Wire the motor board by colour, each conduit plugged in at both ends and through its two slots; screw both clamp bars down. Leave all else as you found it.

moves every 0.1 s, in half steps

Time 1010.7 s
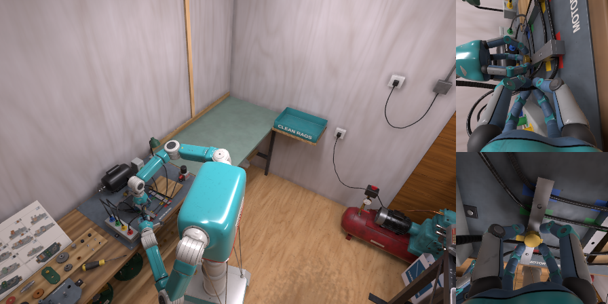C541 R383829499501600500590499543035t500476623i524500624m500524623r476500623e428757552 L389826476461533586579560513009t500511623i510500622m500489622r488500623e446825370

R500496500500466502500t500505500
R500498500500474500500t500505500i495500500m500495500r505500500
Rt500502499i496500498m500497499r503500499
Rt500506497i489500495m500489495r511500495
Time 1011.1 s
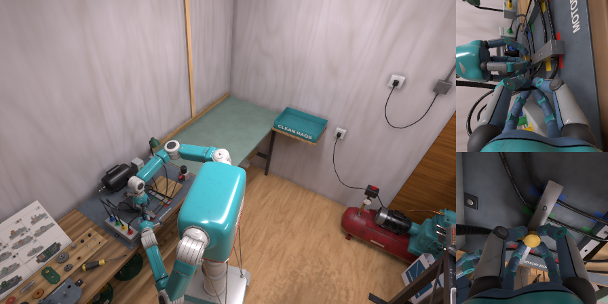C541 R382829499500600500583500556027t500481623i519500623m500522624r479500623e428757552 L389826476461533586579560513009t500511623i510500622m500489622r488500623e446825370

Rt500512494i481500490m500480490r519500490
Rt500515492i478500487m500475486r524500486
Rt500512493r524500486
Rt500505497i488500494m500483492r517500492
R504496499
R507496496500508500500
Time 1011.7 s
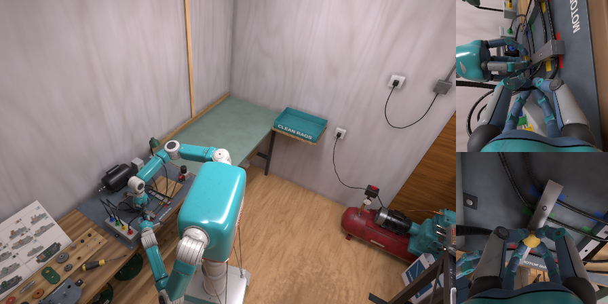C541 R383829499500600500583500556021t500485621i515500621m500520622r480500622e428757552 L389826477461533586579560513009t500511623i510500622m500489622r488500623e446825370

R507496496500544500500i487500493
R507496496500580500500t500507496i486500492m500482491r518500491e500496502
R505496497500598500500t500509495i483500490m500480489r520500489
R505496495500602498500t500510495i481500489m500478488r522500488
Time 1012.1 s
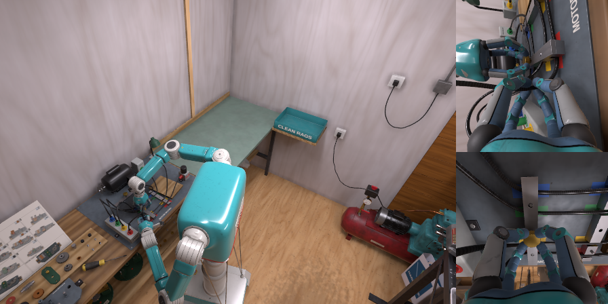C541 R383829499500600501600500508021t500484621i515500621m500520622r480500622e428757552 L389826477461533586579560513009t500511623i510500622m500489622r488500623e446825370

R505498493498604498500t500511494i480500488m500477487r523500487
R503498493498604500500
R502498491498604500500e497500495
R500498492500604500500
